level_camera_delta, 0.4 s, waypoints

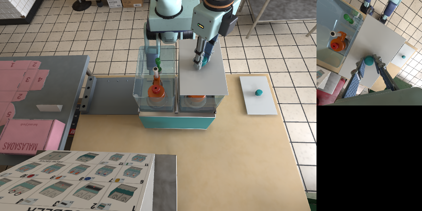R 116 398 342, 1 100 0, 74 -1 68, 30. Base. Camera 780, -7 91 41, 100 7 0

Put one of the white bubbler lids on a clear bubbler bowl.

R500506500500499500471 B500500500
